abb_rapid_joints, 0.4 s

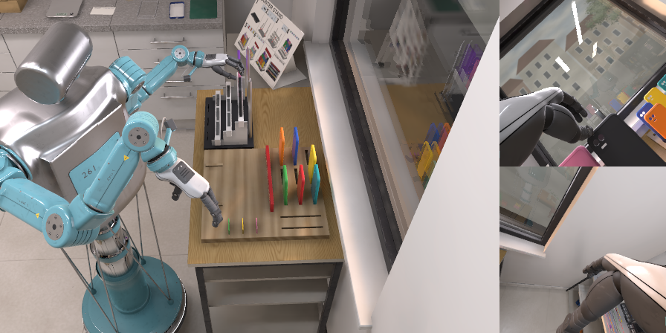R joints 96 6 -42 76 42 -115 44, 538 -73 606, 0 0 -100, 100 0 0, 96, tips 15 -12 123, 21 106 124, 4 106 125. L joints -30 11 87 106 93 -53 -55, 139 675 323, 59 34 -73, -66 -32 -68, 21, tips 15 -38 125, 21 -75 125, 4 -74 125. Torso joints 460. Base. Camera 989 -552 1466, -36 56 -75, 84 54 0
T_ROB_R: MoveAbsJ [95.7,6.4,-42.5,76.4,42.4,-115.3,43.9], vmax, fine, tool0;
T_ROB_R: g_MoveTo 96.0;
T_ROB_R: Set_thumb [15.0,-12.0,123.1];
T_ROB_R: Set_index [21.2,105.6,124.3];
T_ROB_R: Set_middle [4.0,106.3,125.3];
T_ROB_L: MoveAbsJ [-29.6,11.4,87.1,106.2,93.3,-53.3,-55.4], vmax, fine, tool0;
T_ROB_L: g_MoveTo 21.0;
T_ROB_L: Set_thumb [15.4,-38.2,124.6];
T_ROB_L: Set_index [20.7,-74.6,125.2];
T_ROB_L: Set_middle [4.4,-73.8,125.4];
Set_torso [460.0];
Set_base [0.0,0.0,0.0];

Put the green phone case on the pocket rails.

T_ROB_L: MoveAbsJ [-35.3,14.6,83.4,113.4,88.4,-56.9,-42.6], vmax, fine, tool0;
T_ROB_L: g_MoveTo 26.0;
T_ROB_L: Set_thumb [15.4,-26.2,124.6];
T_ROB_L: Set_index [20.7,-67.6,125.2];
T_ROB_L: Set_middle [4.4,-67.8,125.4];
Set_base [-0.1,0.1,0.0];
